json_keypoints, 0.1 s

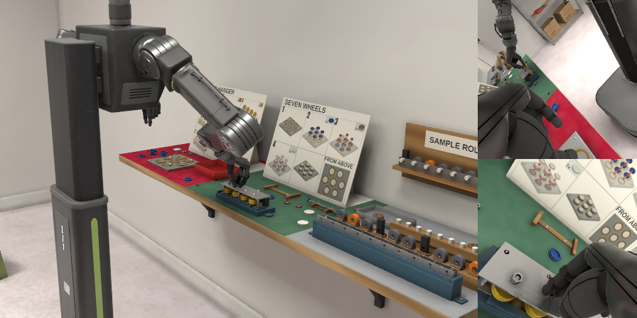R 347 -177 68, 0 0 -100, 99 -15 0, 1, tips 13 30 105, 20 42 106, 5 45 106, -9 35 50, -18 34 45. L 313 358 180, 0 0 -100, 14 99 0, 18, tips 13 -18 104, 13 -61 106, 6 -37 62, -8 -34 55, -18 -33 50. Base. Camera -704 -1614 640, 57 78 -27, 81 -59 1
{"right": {"points": [347.6, -176.8, 188.3, 336.8, -175.4, 68.3, 357.9, -178.6, 68.3], "thumb": [12.5, 29.5, 105.2], "index": [20.5, 42.3, 105.6], "middle": [5.0, 44.5, 105.8], "ring": [-8.8, 34.8, 49.8], "little": [-18.3, 33.9, 44.8]}, "left": {"points": [312.9, 357.5, 300.3, 315.4, 376.4, 180.3, 310.0, 338.7, 180.3], "thumb": [12.7, -18.1, 104.3], "index": [12.6, -60.8, 105.6], "middle": [5.6, -36.8, 62.2], "ring": [-8.1, -33.7, 55.2], "little": [-17.6, -32.9, 50.2]}, "base": [0.0, 0.0, 0.000]}

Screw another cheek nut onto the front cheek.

{"right": {"points": [347.5, -177.4, 190.0, 336.3, -177.1, 70.0, 358.1, -178.3, 69.9], "thumb": [12.5, 28.5, 105.2], "index": [20.5, 43.9, 106.1], "middle": [4.9, 46.0, 105.9], "ring": [-8.9, 35.0, 49.8], "little": [-18.0, 34.1, 45.4]}, "left": {"points": [312.9, 356.9, 300.4, 315.4, 376.0, 180.4, 310.1, 338.6, 180.3], "thumb": [12.9, -17.9, 104.6], "index": [12.5, -60.5, 105.4], "middle": [5.6, -36.8, 62.4], "ring": [-8.1, -33.9, 54.4], "little": [-17.4, -32.9, 50.4]}}
